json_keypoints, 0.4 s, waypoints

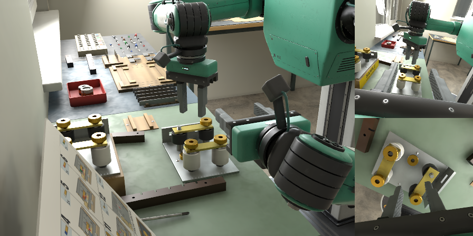R 542 172 128, -1 1 -100, 57 -82 -1, 40. L 569 437 230, -10 -99 -5, -100 10 1, 58. Base. Camera 879 964 504, -32 -85 -42, -93 37 -3
{"right": {"points": [543.1, 170.8, 248.1, 525.1, 196.7, 128.5, 559.3, 147.2, 127.8]}, "left": {"points": [580.8, 556.5, 236.6, 530.0, 441.1, 230.6, 608.1, 433.4, 229.9]}, "base": [0.0, 0.0, 0.000]}

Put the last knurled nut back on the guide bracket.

{"right": {"points": [567.4, 185.8, 234.4, 537.2, 191.5, 114.6, 596.8, 182.9, 114.3]}, "left": {"points": [580.6, 556.2, 236.8, 529.8, 440.8, 230.8, 607.9, 433.1, 230.1]}, "base": [0.2, 0.1, 0.000]}
